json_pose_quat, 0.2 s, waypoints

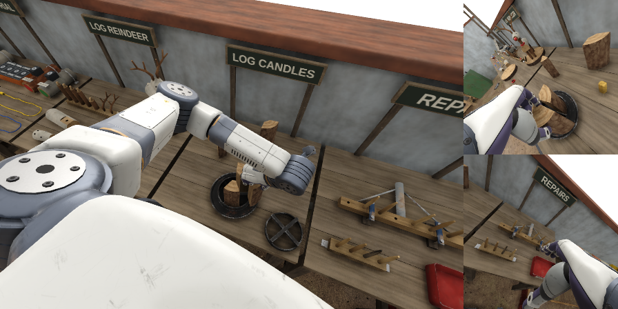R 356 -353 1130, 0 0 -100, 100 0 0, 96, tips 15 -12 123, 21 106 124, 4 106 125, -13 107 122, -28 104 102. L 417 158 995, 1 0 -100, -17 -99 0, 25, tips 15 -19 124, 15 -73 125, 6 -45 63, -10 -43 56, -22 -42 51. Base. Head 35 55. Camera 110 41 1602, 47 33 -82, 57 -82 0
{"right": {"position": [0.356, -0.353, 1.130], "rotation": [0.000, -0.707, -0.707, 0.000], "gripper": 0.096, "thumb": [0.015, -0.012, 0.123], "index": [0.021, 0.106, 0.124], "middle": [0.004, 0.106, 0.125], "ring": [-0.013, 0.107, 0.122], "little": [-0.028, 0.104, 0.102]}, "left": {"position": [0.417, 0.158, 0.995], "rotation": [0.001, 0.996, -0.085, 0.007], "gripper": 0.025, "thumb": [0.015, -0.019, 0.124], "index": [0.015, -0.073, 0.125], "middle": [0.006, -0.045, 0.063], "ring": [-0.010, -0.043, 0.056], "little": [-0.022, -0.042, 0.051]}, "base": [0.000, 0.000, 0.000], "head": [0.610, 0.958]}

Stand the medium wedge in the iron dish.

{"left": {"position": [0.407, 0.188, 0.988], "rotation": [0.000, 1.000, -0.029, 0.001], "gripper": 0.009, "thumb": [0.016, -0.039, 0.120], "index": [0.017, -0.054, 0.121], "middle": [0.006, -0.045, 0.062], "little": [-0.021, -0.041, 0.051]}}
